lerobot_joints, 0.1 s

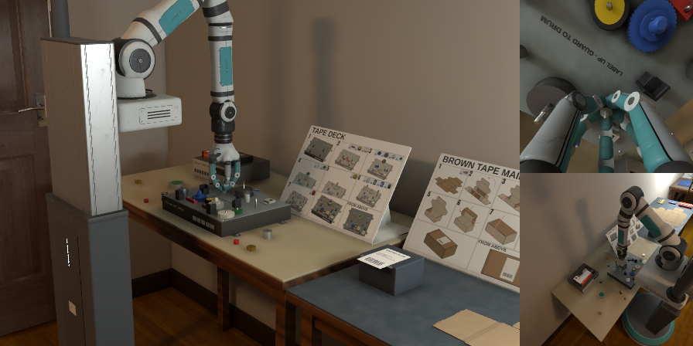R joints -2 46 133 1 2 -70, 391 12 874, 0 0 -100, 33 95 0, 11, tips 0 -13 147, 12 -4 146, 8 11 147, -8 11 147, -12 -5 146. Torso joints 843. Base. Camera -816 -1682 1484, 60 75 -26, 78 -63 0
{"j1.pos": -1.9, "j2.pos": 45.7, "j3.pos": 132.6, "j4.pos": 1.1, "j5.pos": 1.9, "j6.pos": -70.2, "grip.pos": 7, "thumb_x.pos": 0.0, "thumb_y.pos": -13.4, "thumb_z.pos": 146.7, "index_x.pos": 12.1, "index_y.pos": -4.5, "index_z.pos": 146.3, "middle_x.pos": 7.8, "middle_y.pos": 10.6, "middle_z.pos": 146.7, "ring_x.pos": -8.1, "ring_y.pos": 10.6, "ring_z.pos": 146.6, "little_x.pos": -12.1, "little_y.pos": -4.7, "little_z.pos": 146.5, "t1.pos": 842.9, "forward.pos": 0.0, "left.pos": 0.0, "turn_left.pos": 0.0}

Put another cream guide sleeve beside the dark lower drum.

{"j1.pos": -1.9, "j2.pos": 45.8, "j3.pos": 132.5, "j4.pos": 1.1, "j5.pos": 1.9, "j6.pos": -70.2, "grip.pos": 8, "thumb_x.pos": 0.0, "thumb_y.pos": -14.5, "thumb_z.pos": 146.7, "index_x.pos": 13.2, "index_y.pos": -4.5, "index_z.pos": 146.3, "middle_x.pos": 8.9, "middle_y.pos": 11.0, "middle_z.pos": 146.9, "ring_x.pos": -8.2, "ring_y.pos": 11.7, "ring_z.pos": 146.7, "little_x.pos": -13.2, "little_y.pos": -4.7, "little_z.pos": 146.5, "t1.pos": 842.8, "forward.pos": 0.0, "left.pos": 0.0, "turn_left.pos": 0.0}
